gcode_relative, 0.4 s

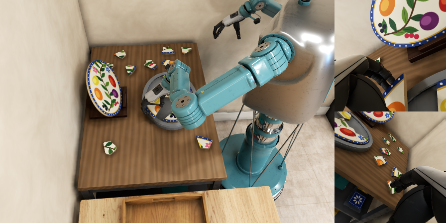R 366 -165 153, 0 0 -100, 85 52 0, 96, tips 15 -12 123, 21 106 124, 4 106 125. L 434 370 70, 3 5 -100, -43 -90 -6, 58, tips 14 -6 124, 24 -79 125, 6 -78 126. Base. Camera -90 1035 1107, 35 -52 -78, -82 -57 2

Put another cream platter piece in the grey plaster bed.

T2 G91 G1 X10.6 Y-32.4 Z-12.7 A0.5 B0.2 C-8.8 S42.7
